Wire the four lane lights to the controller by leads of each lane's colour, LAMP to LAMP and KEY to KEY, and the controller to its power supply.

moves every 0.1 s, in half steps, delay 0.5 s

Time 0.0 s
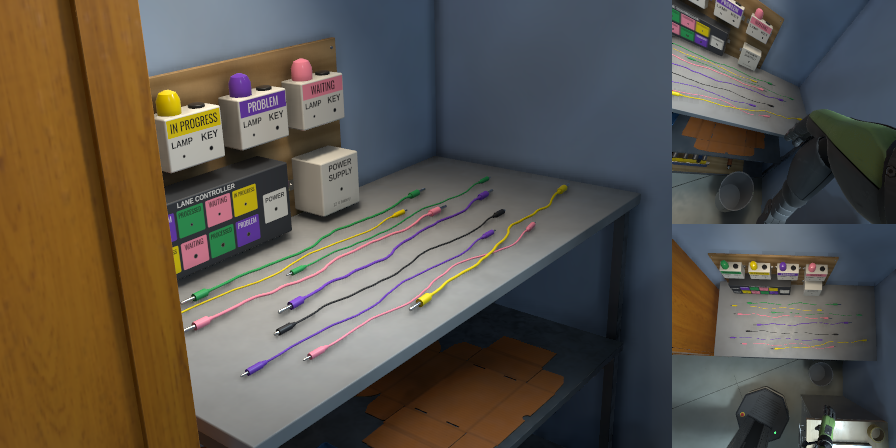C521 R642573550500600500462500592096t515488623i521606624m504606625r487607622e684460538

hold
Rm500498500
Ri498500500m500481499r500489501
Ri496500500m500456485r500458494
Ri495500500m502444462r502436467
Ri496500500m502457456r503447447
Rm502480467r502475456
Rr501495477
Rm500498493r500499493
Rt500501500i500497501m500500495r500500494
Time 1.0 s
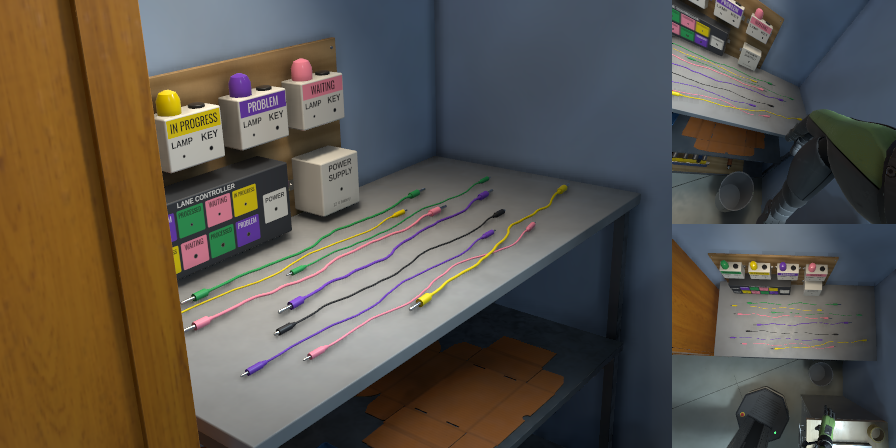C521 R642574550500600500462500592087t515488623i518605624m504575619r487580621e684460538

R513506494500508503500t500509501i500486501r500501496
R534518482500518506500t500512501i500484499
R555526472499528508500t500514500i500486496
R565528469499532511500t500512494i500488485
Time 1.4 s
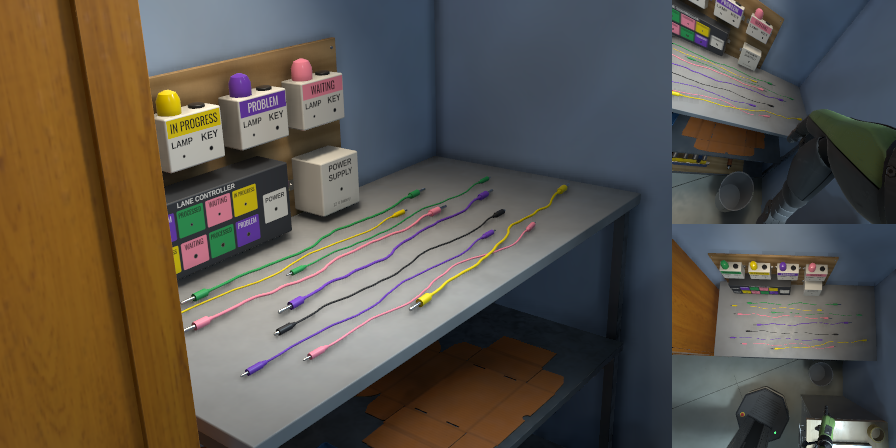C521 R642573550500600500462500592071t515488623i515605624m506544579r490540572e684460538

R564528467499532511500t500513487i501488484
R557528468499528511500t501512484i501490488
R547526471499526508500t501511487i501490495
R539522475502524506500t501513493
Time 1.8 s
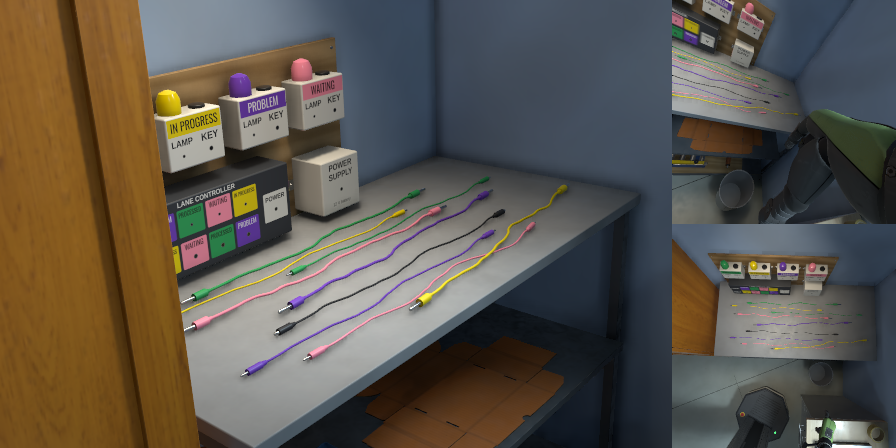C521 R646576548497600500470499595054t515497624i516590624m506544574r490540566e690464537

R533520477503522503500t500508497i501495498m500500499r500500499
R530518480501520502500t500504499i500498500m501500500r500500499
R521512488500514500500r501500500
Ri500499501m500500501r500500501
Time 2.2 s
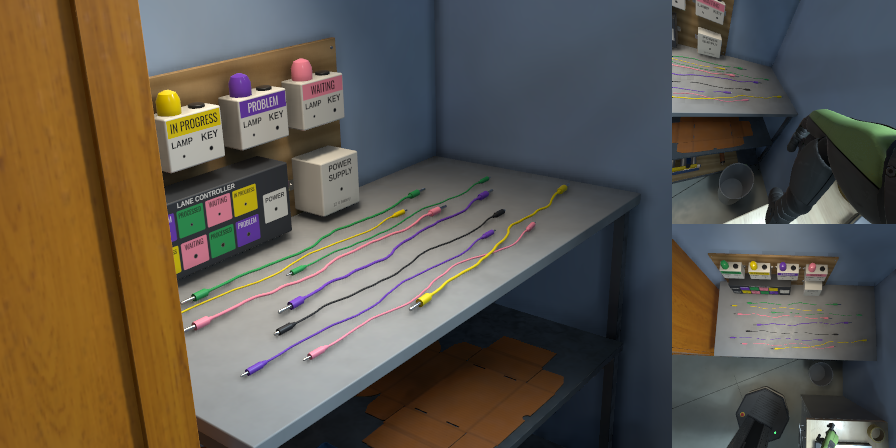C521 R658581542490599500489499599033t516512613i516577609m506544574r490540566e718482522

R500502500t500502500
Rt501507498i502492497m500500499r500500499
Rt502515495i503485493m500500497r500500497
Rt500500501i499501500m500499500r500500499
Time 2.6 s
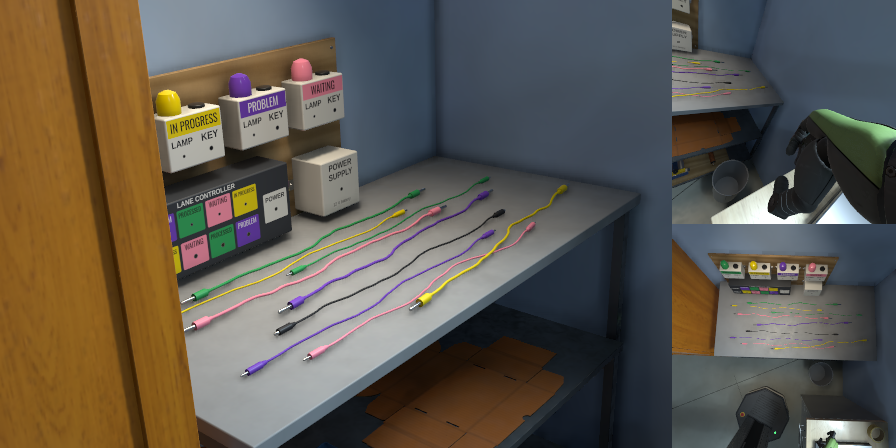C521 R666586537487599503507497600018t516523606i517570607m506544574r490540566e732498503

Ri498507503m500500501r500500501 B502500504
Rt499492503 B508500513
B517500527
R495500507 B525501541
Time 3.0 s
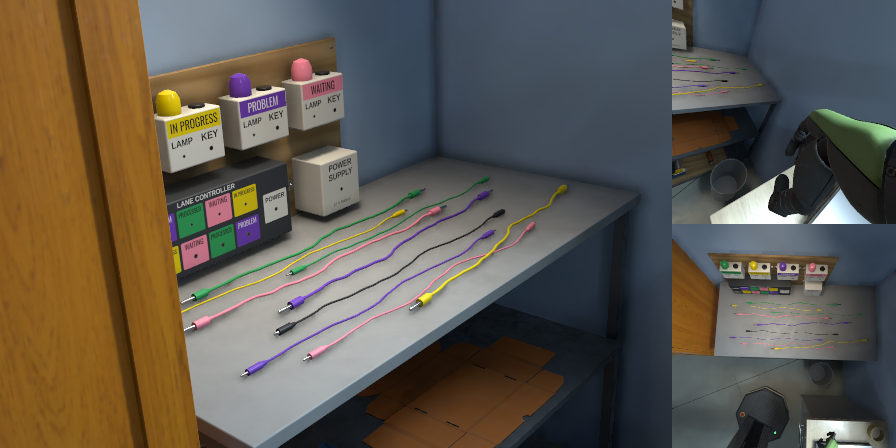C521 R666586537487599503508498600013t517527605i518565606m506544574r490540566e733500501

B532502553
B538502562
R496500501 B543503568
B547503574
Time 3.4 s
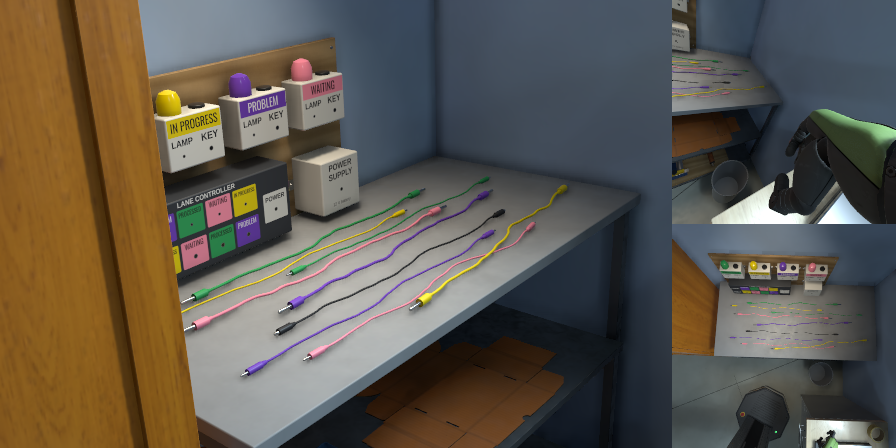C521 R664586539487599504506497600015t517526606i517569608m506543574r490540566e732500503

B548503577
B548503577
B546503575
B543503570
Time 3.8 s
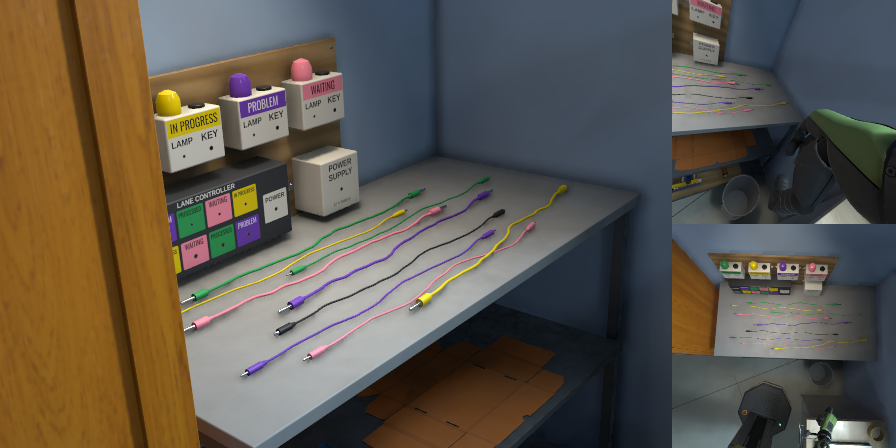C521 R639586558486599501490498599016t517525606i517569608m506544574r490540566e714500530

B539503562
B533502553
B526501540
B518501528
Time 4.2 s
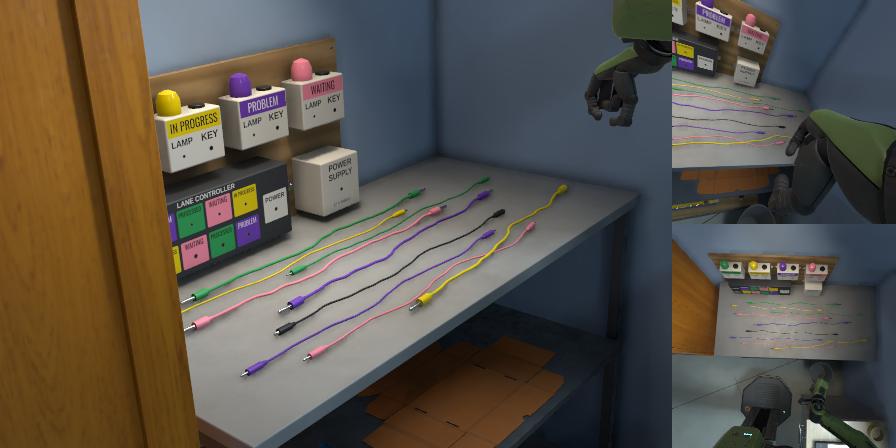C521 R600586576487599498467498595016t517525606i517569608m506544574r490540566e680500566

B510501516
R506498498 B503501507
B501501508
B501501517
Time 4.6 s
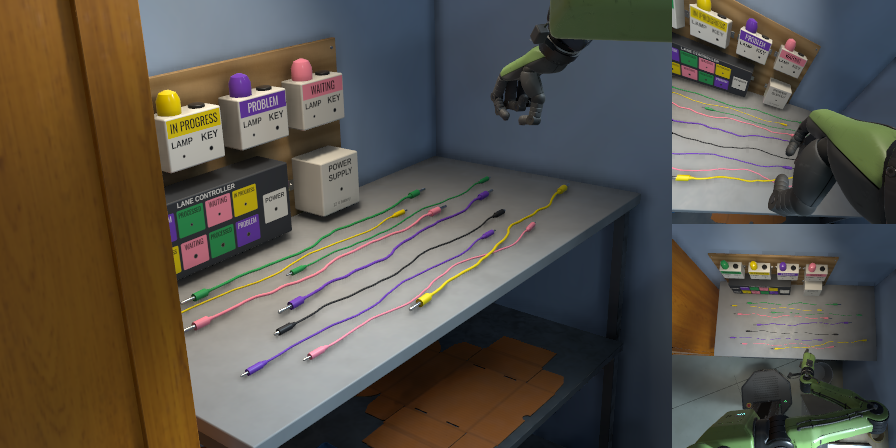C521 R567586583488599495451498587016t517525606i517569608m506544574r490540566e646500589

B502501527
B503501536
B504501543
R499500498 B505501550
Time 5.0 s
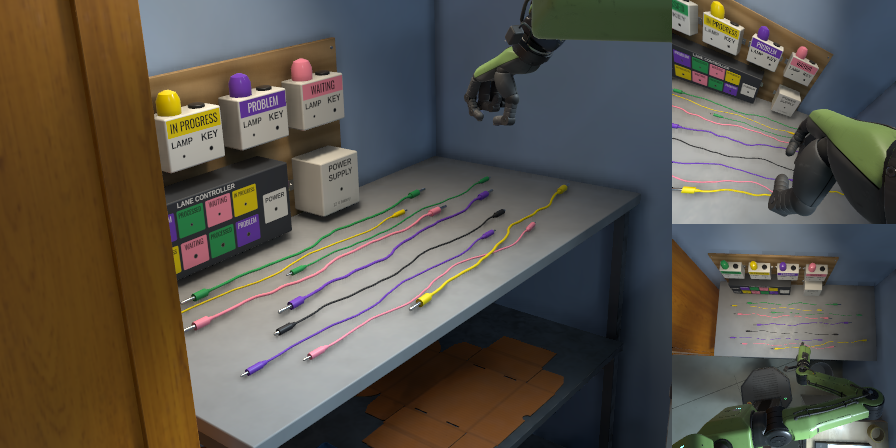C521 R560586584488599495448498585016t517525606i517569608m506544574r490540566e635500594

B506501557
B506501563
R497500500 B506501569
B507501573
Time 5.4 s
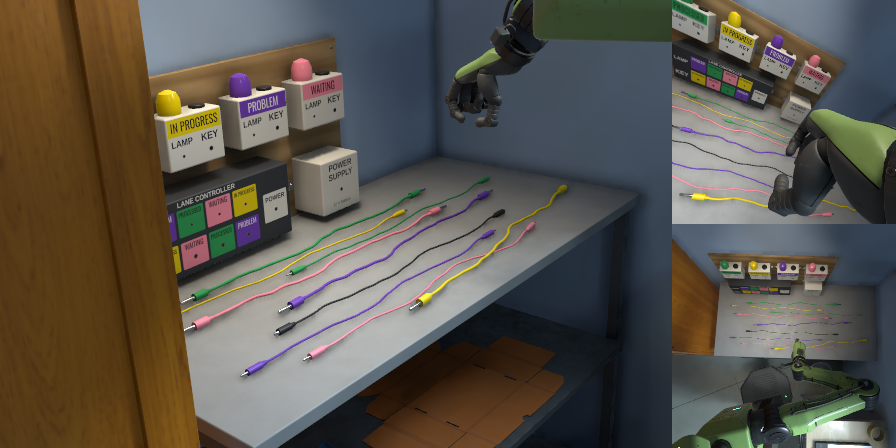C521 R550586581488599494441498580016t517525606i517569608m506544574r490540566e626500598

B507501578
B507501580
R500498497 B508501583
B508501583
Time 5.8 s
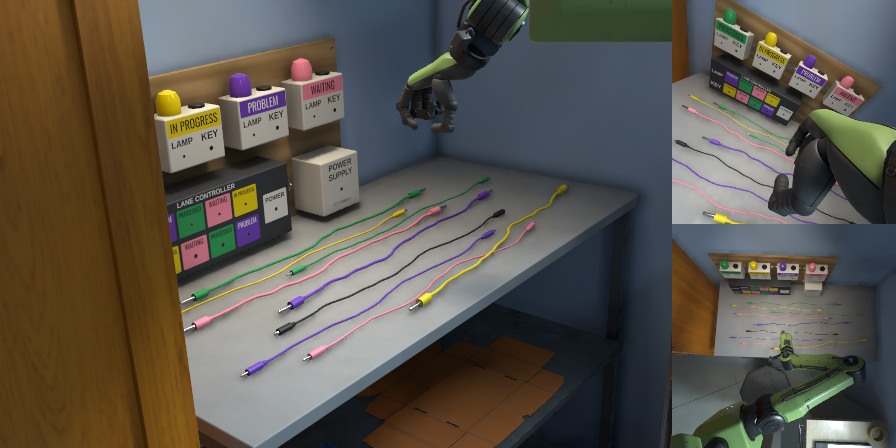C521 R532586575489599492429498571016t517525606i517569608m506544574r490540566e603500603

B508501583
R499500498 B507501582
B507501581
B507501578
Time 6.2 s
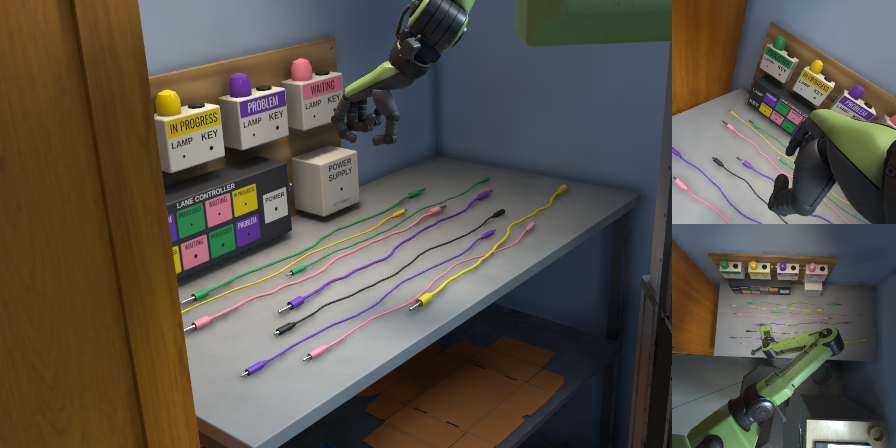C521 R508586561491599490415498553016t517525606i517569608m506544574r490540566e570500604

B507501574
B506501569
B505501564
B505501558
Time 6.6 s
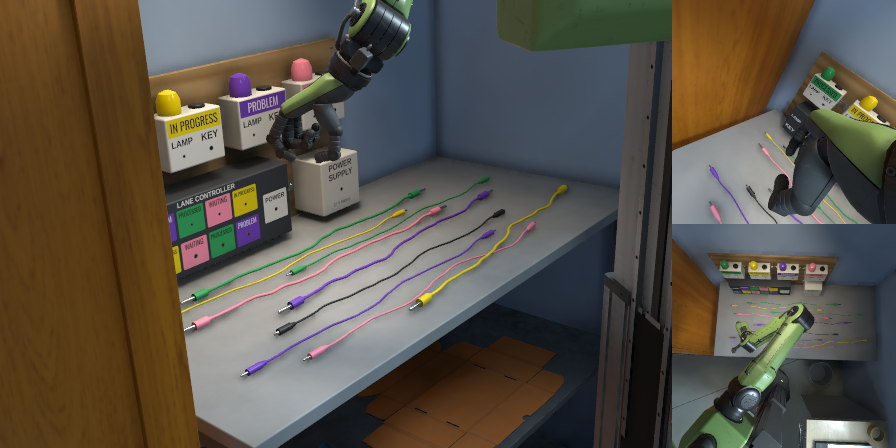C521 R483586537494599488404498527016t517525606i517569608m506544574r490540566e535499597

R503500500 B505501551
B504501543
R500500500 B503501535
B502501527
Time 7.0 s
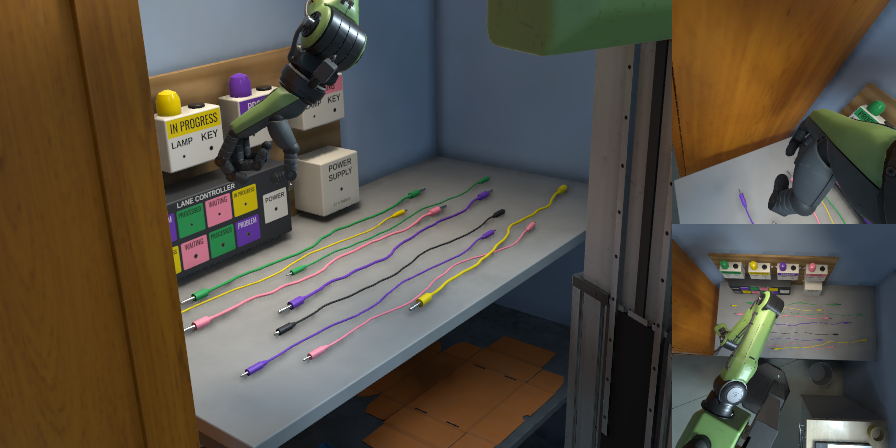C521 R470586517497599487400498508016t517525606i517569608m506544574r490540566e506499584

B501501518
B500501509
R501500502
hold
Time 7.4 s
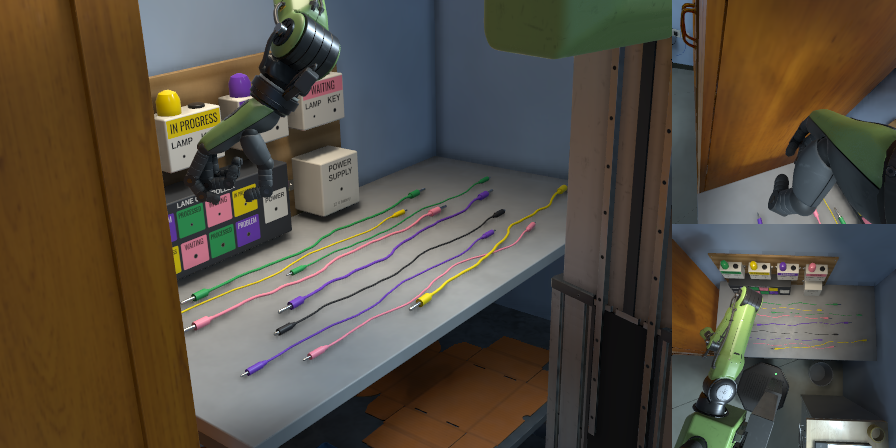C521 R463586498499599487400498492016t517525606i517569608m506544574r490540566e488500571

hold
hold
B500500500
R500506500e500506500
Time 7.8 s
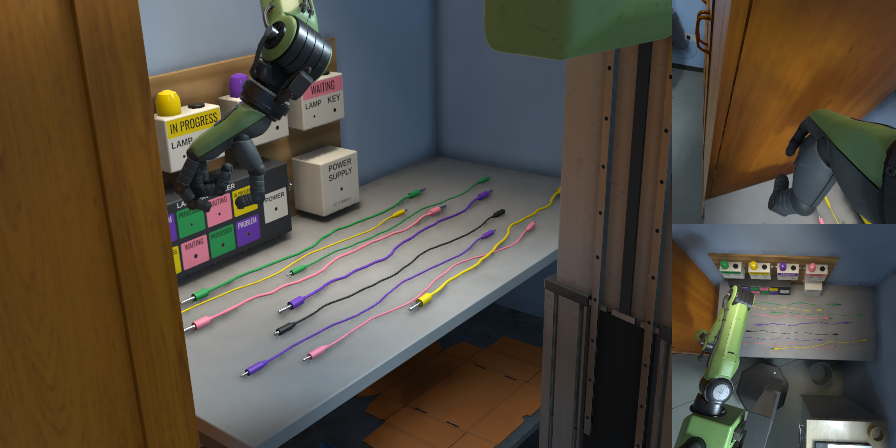C521 R461586493499599487401498487016t517525606i517569608m506544574r490540566e482500566

R500518500e500518500
R500534500e501534502
R502546499e509552505
R502556499e522566513
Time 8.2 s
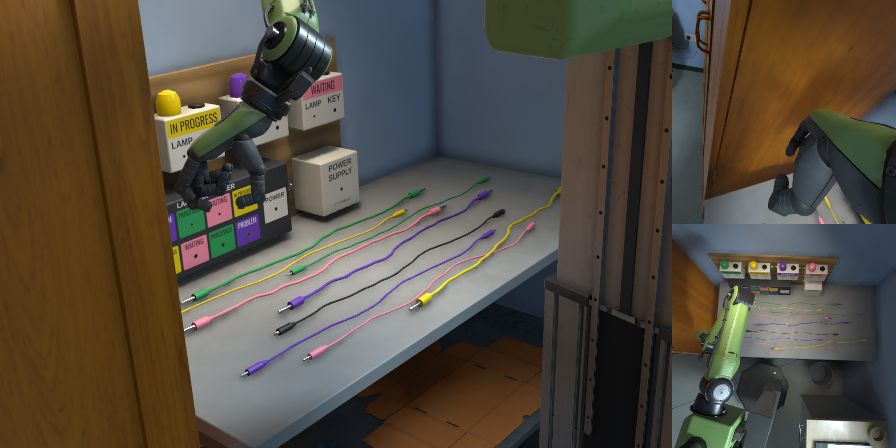C521 R461586493499599486401498487016t517525606i517569608m506544574r490540566e483500566

R499554498e516560510
R500552497e509554505
R502546496e499544498
R500546497e499542498
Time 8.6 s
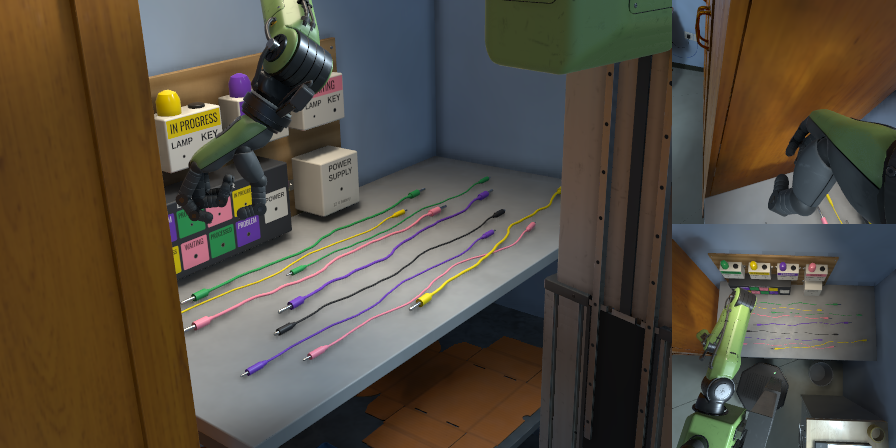C521 R461591493499599486401498487016t517525606i517569608m506544574r490540566e483504566

R499544496e493538495
R500536497e478524487
R500522497e477510485
Re489502493
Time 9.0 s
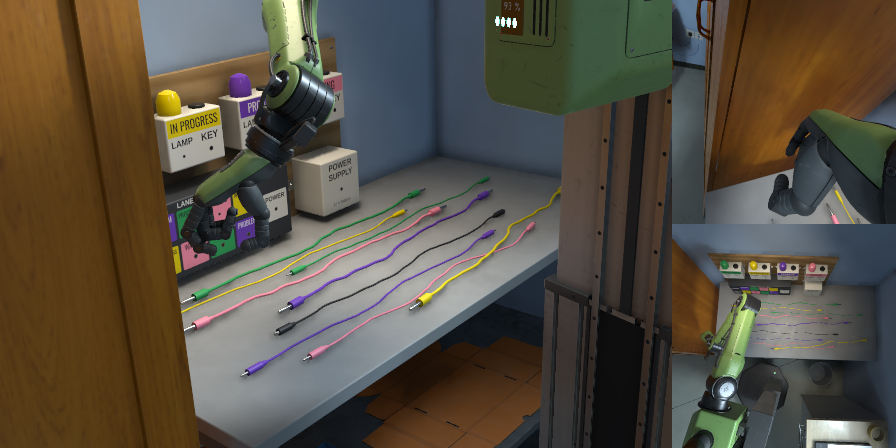C521 R461603493500599485401498487016t517525606i517569608m506544574r490540566e486517568

hold
hold
R501500502
hold
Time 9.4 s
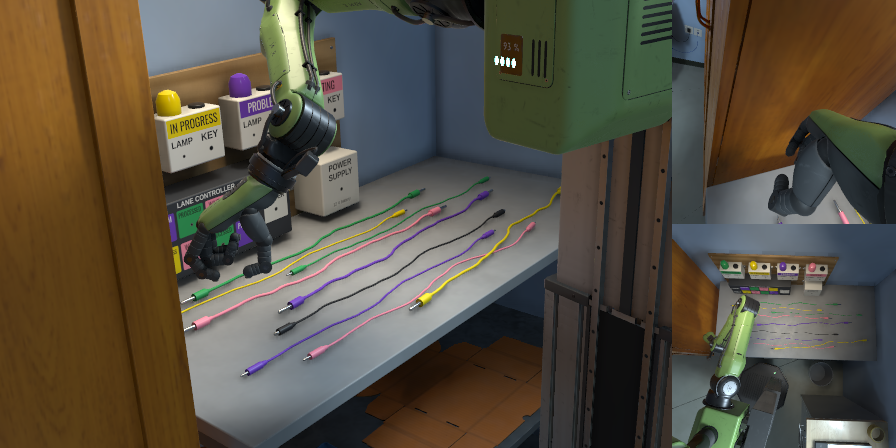C521 R461610493499599486401498487016t517525606i517569608m506544574r490540566e484525567

R496506514503508500500
R487518540507522502500
R478530568508534504500
R473536586509544505500
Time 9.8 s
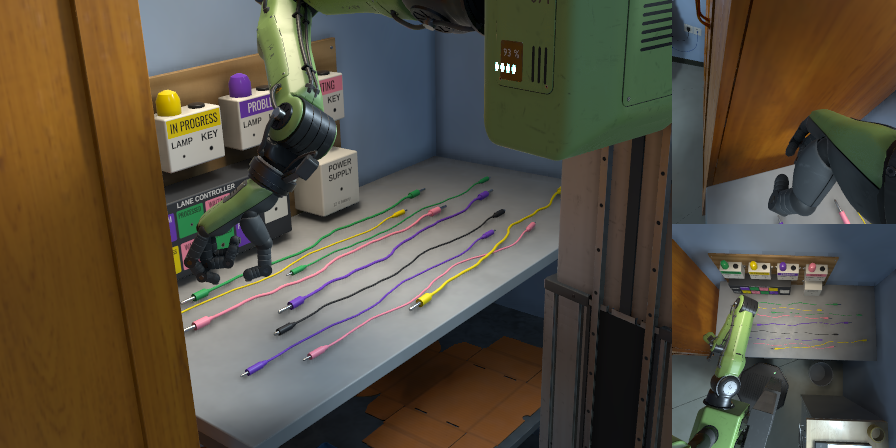C521 R461611493499599486401498487016t517525606i517569608m506544574r490540566e483525566

R473540596509546505500
R474540597507546505500e496492498
R474538584503538503500e470474483
R474536559497524500500e460470474
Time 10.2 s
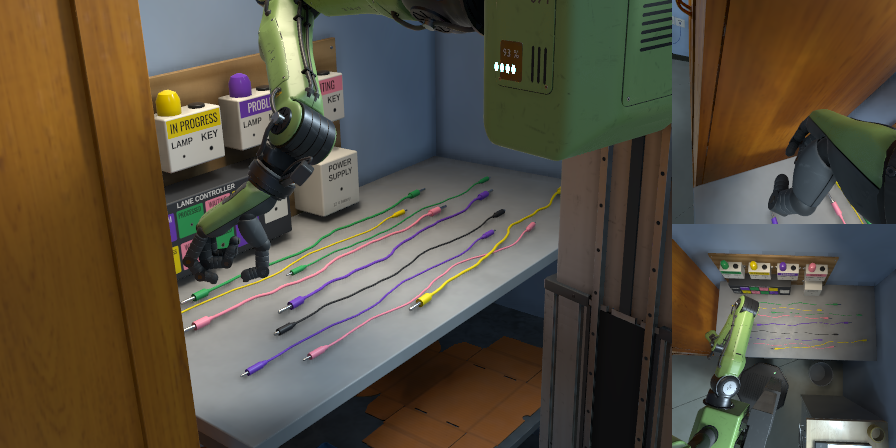C521 R460613497498599489400497494016t517525606i517569608m506544574r490540566e483526566

R476542533491508495500e469480479
R478546514484496487500
R478546505477490482500
R480542501473488481500
